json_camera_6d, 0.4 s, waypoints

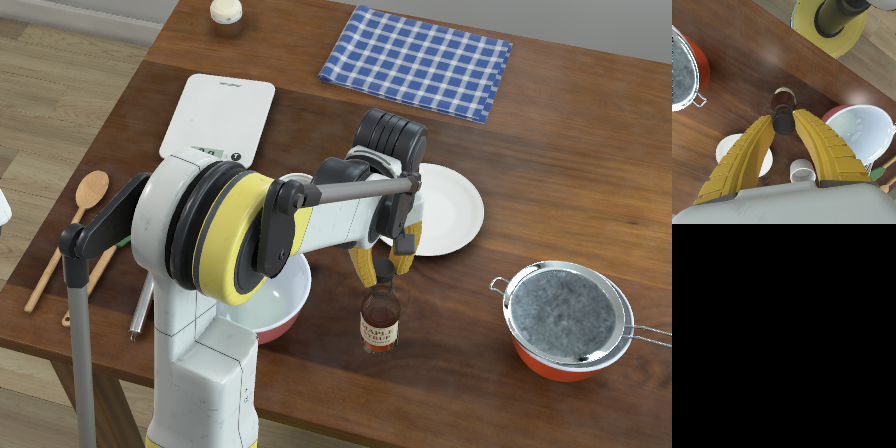R 65 67 1314, 1 61 79, -91 33 -25, 28. Camera 2026, -1 -61 -79
{"arm": {"position": [0.065, 0.067, 1.314], "rotation": [0.416, 0.717, -0.559, -0.909, 0.332, -0.251], "gripper": 0.028}}

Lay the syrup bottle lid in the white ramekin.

{"arm": {"position": [0.064, 0.056, 1.300], "rotation": [0.416, 0.717, -0.559, -0.909, 0.332, -0.250], "gripper": 0.018}}
